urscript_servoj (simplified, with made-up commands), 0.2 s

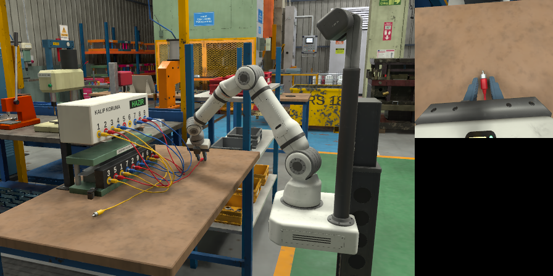R joints 20 31 103 -47 44 104, 559 -305 875, 0 -54 -84, -100 1 0, 25. Torso joints 402. Base. Camera 54 1419 1381, 26 -94 -22, -96 -26 -1
servoj([0.3545, 0.5483, 1.7926, -0.8192, 0.7705, 1.8196])
rq_move(197)
set_torso([0.402])
set_base([0.000, 0.000, 0.0000])

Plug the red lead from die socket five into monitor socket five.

servoj([0.3550, 0.5509, 1.7914, -0.8178, 0.7687, 1.8188])
rq_move(251)
